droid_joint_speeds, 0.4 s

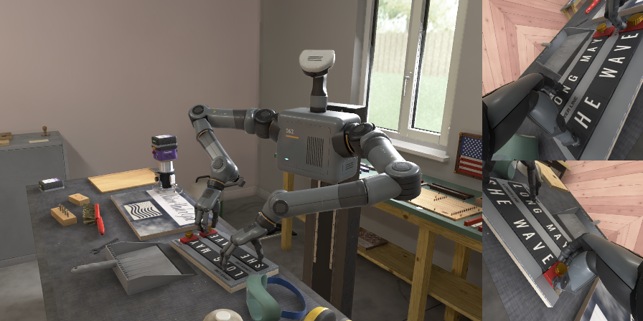R joints 62 84 -96 140 19 -54 89, 457 -165 53, 0 -1 -100, 98 17 0, 34, tips 17 22 123, 26 72 125, 6 72 124, -13 40 66. L joints 57 63 -68 102 -114 42 -160, 543 80 44, 3 -1 -100, -80 60 -2, 96, tips 17 9 122, 29 -106 123, 6 -107 125, -18 -107 121. Torso joints 720. Base. Camera 1368 845 674, -70 -66 -27, -69 73 1

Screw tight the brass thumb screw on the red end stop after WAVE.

[0.52, 0.16, -0.38, -0.18, 1.19, 1.12, -2.12, 0.65, 0.000, 0.000, 0.000, 0.000, 0.000, 0.000, 0.000, 0.000, 0.000, 0.000, 0.000, 0.000, 0.00, 0.00, 0.00, 0.00, 0.00, 0.00, 0.00, 0.00, 0.002, 0.002, -0.001, 0.000, 0.000, 0.000, 0.000, 0.000, 0.000, 0.000, 0.000, 0.000, 0.001, 0.000, 0.000, 0.000]
